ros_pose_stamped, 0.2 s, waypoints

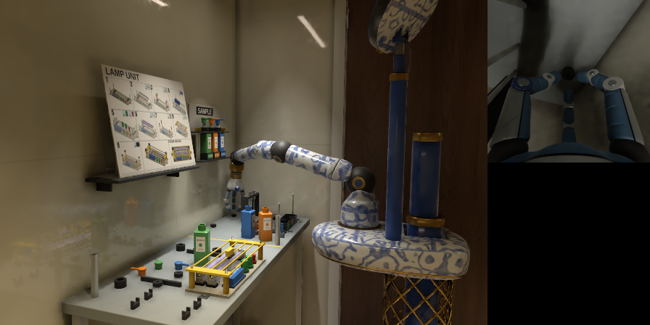R 668 -223 47, 7 -1 -100, 100 -7 7, 30, tips 0 -23 146, 20 11 146, -20 12 146. Base. Camera -34 1514 430, 35 -93 -8, -94 -35 0
pose: {position: {x: 0.6683, y: -0.2230, z: 0.0468}, orientation: {x: 0.731, y: 0.681, z: 0.022, w: 0.028}}
gripper: {position: 0.0300}
thumb: {thumb_x: 0.0000, thumb_y: -0.0229, thumb_z: 0.1464}
index: {index_x: 0.0202, index_y: 0.0114, index_z: 0.1464}
middle: {middle_x: -0.0198, middle_y: 0.0115, middle_z: 0.1465}
base: {forward: 0.0000, left: 0.0000, turn_left: 0.000}

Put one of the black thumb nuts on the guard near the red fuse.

pose: {position: {x: 0.6683, y: -0.2230, z: 0.0428}, orientation: {x: 0.731, y: 0.681, z: 0.022, w: 0.030}}
thumb: {thumb_x: 0.0000, thumb_y: -0.0224, thumb_z: 0.1463}
index: {index_x: 0.0208, index_y: 0.0119, index_z: 0.1463}
middle: {middle_x: -0.0196, middle_y: 0.0115, middle_z: 0.1465}
base: {forward: 0.0000, left: -0.0005, turn_left: 0.000}
